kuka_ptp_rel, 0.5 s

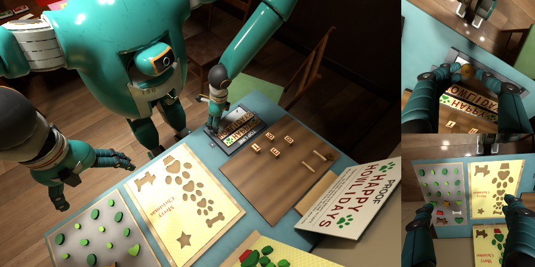R joints 114 90 -91 121 111 -86 -38, 371 -289 266, 0 0 -100, 0 100 0, 126, tips 0 -75 146, 12 74 147, -12 74 147. L joints 118 44 -128 130 -100 40 -138, 304 124 41, -1 0 -100, -46 89 0, 26, tips 0 22 146, 12 -21 148, -12 -20 147. Torso joints 477. Base. Camera 617 -188 664, -43 32 -85, 63 78 -3

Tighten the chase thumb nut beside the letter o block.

R: PTP_REL {A1 0.11, A2 0.03, A3 0.07, A4 0.01, A5 0.03, A6 -0.08, A7 0.03}
L: PTP_REL {A1 -2.89, A2 3.09, A3 4.84, A4 1.06, A5 -0.42, A6 4.79, A7 60.08}
L: GRIP(26.0)
L: SET_index({index_x 0.0, index_y 0.4, index_z -1.0})
